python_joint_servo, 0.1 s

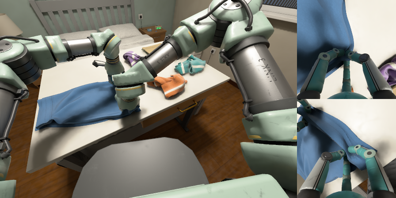R joints 115 8 -113 123 -131 76 81, 443 44 855, 44 16 -88, -83 -30 -47, 2, tips 0 -6 146, 16 4 145, -4 3 147. L joints 102 17 -104 76 -119 95 51, 625 97 854, 22 8 -97, 91 33 24, 7, tips 0 4 147, 10 -8 146, -15 -8 145. Torso joints 225. Base. Head -8 48. Camera 105 -11 1259, 66 -9 -75, -14 -99 0
right.servo_j([2.000, 0.136, -1.967, 2.143, -2.282, 1.318, 1.406])
right.gripper.move(0.002)
right.move_thumb(0.000, -0.006, 0.146)
right.move_index(0.016, 0.004, 0.145)
right.move_middle(-0.004, 0.003, 0.147)
left.servo_j([1.777, 0.292, -1.821, 1.330, -2.073, 1.656, 0.884])
left.gripper.move(0.007)
left.move_thumb(0.000, 0.004, 0.147)
left.move_index(0.010, -0.008, 0.146)
left.move_middle(-0.015, -0.008, 0.145)
torso.move(0.225)
base.move(0.000, 0.000, 0.000)
head.move(-0.141, 0.836)

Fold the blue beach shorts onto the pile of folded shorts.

right.servo_j([2.035, 0.125, -1.938, 2.132, -2.227, 1.323, 1.386])
right.gripper.move(0.035)
right.move_thumb(0.000, 0.021, 0.126)
right.move_index(-0.019, -0.011, 0.119)
right.move_middle(0.029, -0.017, 0.114)
left.servo_j([1.812, 0.311, -1.819, 1.350, -2.060, 1.679, 0.867])
left.gripper.move(0.030)
left.move_thumb(0.000, -0.025, 0.125)
left.move_index(-0.021, 0.013, 0.117)
left.move_middle(0.018, 0.011, 0.120)
head.move(-0.142, 0.836)
